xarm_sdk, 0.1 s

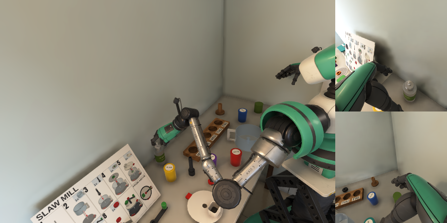R 417 -221 1155, 7 70 -71, 100 -9 1, 96, tips 15 -12 123, 21 106 124, 4 106 125, -13 107 122, -28 104 102. L 381 567 1072, 43 2 -90, -1 -100 -3, 96, tips 15 10 124, 23 -101 126, 6 -101 125, -10 -40 66, -21 -39 60. Base. Camera -343 732 1692, 81 -23 -53, -35 -92 -14
right.set_servo_cartesian([417.0, -221.0, 1154.6, 179.3, -45.0, 85.5])
right.set_gripper_position(850)
right.move_thumb(15.0, -12.1, 123.1)
right.move_index(21.1, 105.7, 124.2)
right.move_middle(3.9, 106.4, 125.3)
right.move_ring(-12.5, 106.7, 121.6)
right.move_little(-28.1, 104.4, 102.2)
left.set_servo_cartesian([380.6, 567.2, 1071.9, -178.1, -25.5, -1.3])
left.set_gripper_position(850)
left.move_thumb(15.2, 10.2, 123.6)
left.move_index(23.4, -100.6, 126.0)
left.move_middle(6.1, -101.0, 125.5)
left.move_ring(-10.0, -40.1, 65.7)
left.move_little(-21.1, -39.0, 59.9)
base.move(0.0, 0.0, 0.0)

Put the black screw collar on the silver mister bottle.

right.set_servo_cartesian([417.0, -221.1, 1154.5, 179.3, -45.0, 85.5])
right.move_thumb(14.9, -12.0, 123.1)
right.move_index(21.1, 105.6, 124.3)
right.move_middle(3.9, 106.3, 125.3)
right.move_ring(-12.6, 106.7, 121.6)
left.set_servo_cartesian([391.0, 554.6, 1064.5, -175.2, -24.1, -8.0])
left.set_gripper_position(675)
left.move_thumb(15.2, -2.8, 124.6)
left.move_index(23.5, -92.7, 125.0)
left.move_middle(6.1, -89.0, 125.5)
left.move_ring(-10.1, -40.2, 65.9)
left.move_little(-20.7, -39.1, 59.9)
